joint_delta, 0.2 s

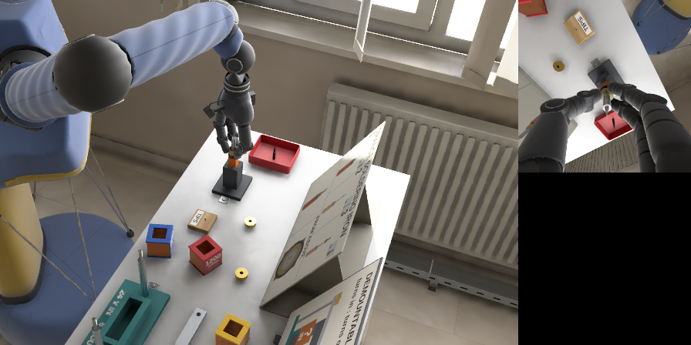R joints -29 133 44 131 -70 31 49, 559 -310 140, -1 -1 -100, -40 92 -1, 8, tips 0 -16 176, 15 14 177, -15 15 178. Torso joints 491. Camera 409 -1487 1182, 13 71 -69, 99 -13 5

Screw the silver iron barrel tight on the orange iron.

R494495511501491501739492t500515493i500490496m500488496
